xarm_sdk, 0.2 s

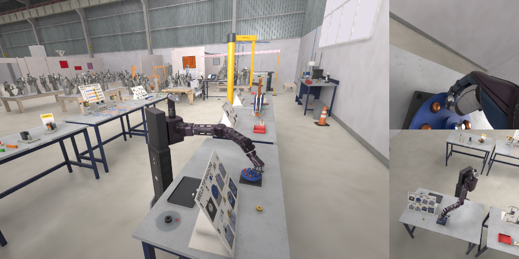R 248 -778 61, 0 0 -100, 10 -99 0, 8, tips 13 28 105, 21 49 106, 6 49 105, -9 36 47, -18 35 43. Base. Camera -630 -1393 743, 51 78 -35, 83 -56 -4
arm.set_servo_cartesian([247.8, -777.8, 61.4, 180.0, -0.2, 5.8])
arm.set_gripper_position(89)
arm.move_thumb(13.0, 27.9, 104.9)
arm.move_index(21.1, 49.0, 106.3)
arm.move_middle(5.7, 48.9, 105.2)
arm.move_ring(-8.9, 36.1, 47.3)
arm.move_little(-18.2, 35.2, 43.0)
base.move(0.0, 0.0, 0.0)

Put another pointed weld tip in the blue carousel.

arm.set_servo_cartesian([248.1, -777.0, 57.9, 180.0, -0.2, 5.8])
arm.set_gripper_position(0)
arm.move_thumb(15.1, 40.1, 101.4)
arm.move_index(18.9, 40.3, 103.3)
arm.move_middle(4.9, 45.5, 104.1)
arm.move_ring(-9.1, 36.4, 47.2)
arm.move_little(-17.9, 35.2, 43.0)
base.move(0.1, 0.0, 0.0)
